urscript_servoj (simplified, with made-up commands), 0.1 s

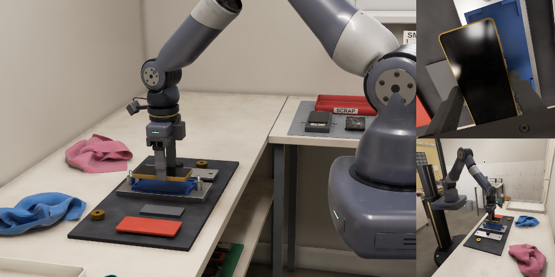R joints 26 56 79 0 46 -16, 513 -219 83, 0 1 -100, -18 -98 -1, 59. Torso joints 539. Base. Camera 323 979 557, 7 -95 -32, -100 -7 -2
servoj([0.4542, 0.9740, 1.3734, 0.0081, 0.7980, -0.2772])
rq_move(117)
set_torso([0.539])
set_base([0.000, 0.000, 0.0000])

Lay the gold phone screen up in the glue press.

servoj([0.5017, 1.0282, 1.3013, 0.0032, 0.8124, -0.3215])
rq_move(139)
